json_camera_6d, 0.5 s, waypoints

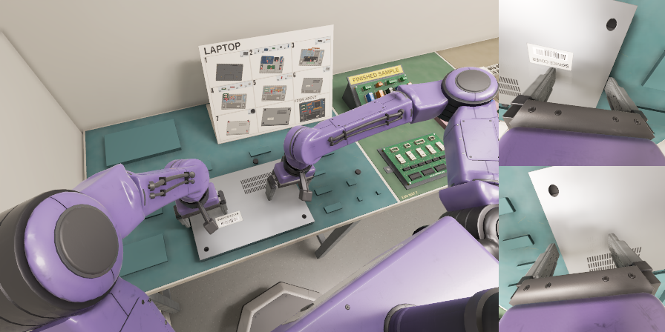R 105 69 765, -9 56 82, -94 22 -25, 94. L -119 132 719, 5 51 86, -94 31 -13, 94. Base. Camera 712, 2 -54 -84
{"right": {"position": [0.105, 0.069, 0.765], "rotation": [0.323, 0.799, -0.507, -0.942, 0.220, -0.253], "gripper": 0.094}, "left": {"position": [-0.119, 0.132, 0.719], "rotation": [0.329, 0.802, -0.499, -0.943, 0.306, -0.130], "gripper": 0.094}, "base": [0.000, 0.000, 0.000]}

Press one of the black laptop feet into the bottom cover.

{"right": {"position": [0.117, 0.053, 0.746], "rotation": [0.326, 0.799, -0.506, -0.941, 0.226, -0.250], "gripper": 0.094}, "left": {"position": [-0.111, 0.111, 0.702], "rotation": [0.326, 0.801, -0.502, -0.945, 0.299, -0.137], "gripper": 0.094}, "base": [0.000, 0.000, 0.000]}
